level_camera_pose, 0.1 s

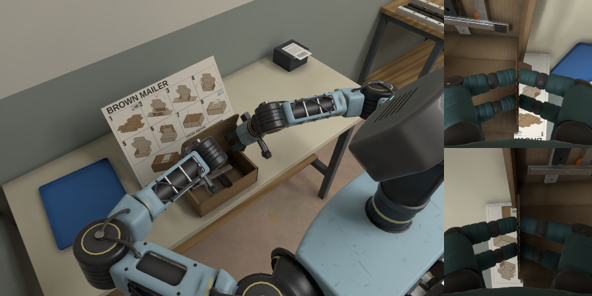R 40 771 705, -32 84 45, -83 -1 -56, 0, tips 19 -6 107, 19 7 107, -19 7 108, -19 -6 107. L -120 772 583, -35 83 42, -76 1 -65, 0, tips 19 5 107, 19 -7 107, -19 -7 108, -19 6 108. Base. Camera 1720, -1 75 66, 100 2 0
R510693426468584545417499444000t500500500i500500500m500500500r500500500 L470693396465583542424501435000t500500500i500500500m500500500r500500500 B500500500

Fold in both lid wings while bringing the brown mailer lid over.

R512696424459571557418498443000t500509492i500485486m500485486r500514487 L472696393456571555424502435000t500491493i500514487m500516485r500485485
